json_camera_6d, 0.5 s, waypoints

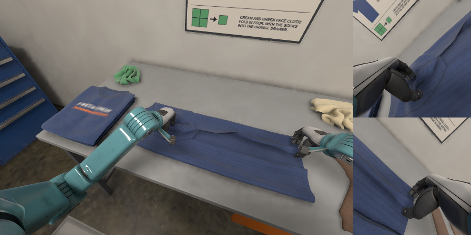R 437 111 549, 4 62 79, 34 -75 57, 40, tips 15 19 124, 21 74 125, 4 75 125. L -30 40 608, 7 54 84, -33 81 -49, 41, tips 15 -19 124, 21 -75 125, 4 -75 125. Base. Head 20 46. Camera 1332, 0 -70 -72
{"right": {"position": [0.437, 0.111, 0.549], "rotation": [-0.941, -0.240, 0.240, 0.337, -0.749, 0.570], "gripper": 0.040, "thumb": [0.015, 0.019, 0.124], "index": [0.021, 0.074, 0.125], "middle": [0.004, 0.075, 0.125]}, "left": {"position": [-0.030, 0.040, 0.608], "rotation": [0.940, 0.244, -0.237, -0.333, 0.805, -0.490], "gripper": 0.041, "thumb": [0.015, -0.019, 0.124], "index": [0.021, -0.075, 0.125], "middle": [0.004, -0.075, 0.125]}, "base": [0.000, 0.000, 0.000], "head": [0.350, 0.798]}

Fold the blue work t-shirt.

{"right": {"position": [0.398, 0.074, 0.545], "rotation": [-0.940, -0.243, 0.238, 0.334, -0.796, 0.505], "gripper": 0.040, "thumb": [0.015, 0.018, 0.125], "index": [0.021, 0.075, 0.125], "middle": [0.004, 0.075, 0.125]}, "left": {"position": [-0.023, 0.008, 0.602], "rotation": [0.940, 0.243, -0.239, -0.331, 0.817, -0.471], "gripper": 0.040, "thumb": [0.015, -0.019, 0.124], "index": [0.021, -0.075, 0.125], "middle": [0.004, -0.075, 0.125]}, "base": [0.000, 0.000, 0.000], "head": [0.352, 0.797]}
